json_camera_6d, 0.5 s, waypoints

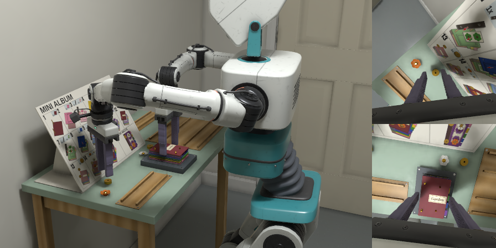R -60 79 1668, -1 93 36, 40 -33 86, 86. L -259 147 1512, 0 93 36, -59 -30 75, 41. Base. Camera 728, 0 -93 -36
{"right": {"position": [-0.060, 0.079, 1.668], "rotation": [-0.918, -0.151, 0.367, 0.397, -0.331, 0.856], "gripper": 0.086}, "left": {"position": [-0.259, 0.147, 1.512], "rotation": [-0.811, 0.212, -0.546, -0.586, -0.296, 0.755], "gripper": 0.041}, "base": [0.000, 0.000, 0.000]}

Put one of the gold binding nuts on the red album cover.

{"right": {"position": [-0.064, 0.048, 1.680], "rotation": [-0.954, -0.117, 0.277, 0.300, -0.343, 0.890], "gripper": 0.046}, "left": {"position": [-0.258, 0.152, 1.519], "rotation": [-0.727, 0.249, -0.640, -0.686, -0.267, 0.677], "gripper": 0.041}, "base": [0.000, 0.000, 0.000]}
